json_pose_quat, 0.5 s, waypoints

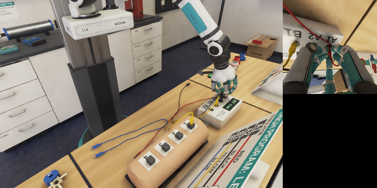R 632 438 92, 15 31 -94, 41 85 34, 18, tips 0 -20 146, 18 -6 149, 10 12 148, -10 12 148, -18 -6 149. Base. Camera 1012 -244 581, -71 40 -58, 52 85 -6
{"arm": {"position": [0.632, 0.438, 0.092], "rotation": [0.038, 0.218, 0.960, 0.170], "gripper": 0.018, "thumb": [0.000, -0.020, 0.146], "index": [0.018, -0.006, 0.149], "middle": [0.010, 0.012, 0.148], "ring": [-0.010, 0.012, 0.148], "little": [-0.018, -0.006, 0.149]}, "base": [0.000, 0.000, 0.000]}

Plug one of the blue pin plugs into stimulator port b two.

{"arm": {"position": [0.633, 0.438, 0.092], "rotation": [0.038, 0.219, 0.960, 0.171], "gripper": 0.047, "thumb": [0.000, -0.037, 0.147], "index": [0.025, -0.008, 0.146], "middle": [0.018, 0.024, 0.146], "ring": [-0.018, 0.025, 0.146], "little": [-0.025, -0.008, 0.147]}}
